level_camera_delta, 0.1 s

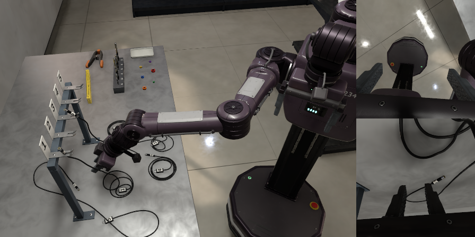R -300 844 591, -61 79 3, -5 0 -100, 30. L 301 498 486, 0 100 0, -87 0 49, 110. Camera 909, -1 72 70, 100 1 0

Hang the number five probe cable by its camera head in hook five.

R471503488500492502500 L499499500
